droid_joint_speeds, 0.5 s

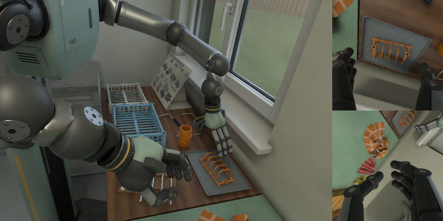R joints -22 63 31 130 -64 -8 41, 484 -341 347, 61 39 -69, 15 80 58, 15, tips 0 -18 145, 23 15 146, 0 15 146, -23 15 146. L joints 75 16 -91 74 -73 -20 90, 609 60 167, 18 -3 -98, -57 81 -13, 126, tips 0 76 145, 23 -74 147, 0 -74 147, -23 -74 147. Torso joints 878. Base. Camera 487 -660 689, -9 87 -49, 99 15 8

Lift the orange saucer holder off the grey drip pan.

[0.00, 0.00, 0.00, 0.01, 0.00, 0.00, 0.00, 0.88, 0.000, 0.000, 0.000, 0.000, 0.000, 0.000, 0.000, 0.000, 0.000, 0.000, 0.000, 0.000, -0.09, -0.27, -0.24, -0.38, 0.15, -0.21, -0.24, 0.00, 0.000, 0.000, 0.000, 0.000, 0.000, 0.000, 0.000, 0.000, 0.000, 0.000, 0.000, 0.000, 0.000, 0.000, 0.000, 0.000]
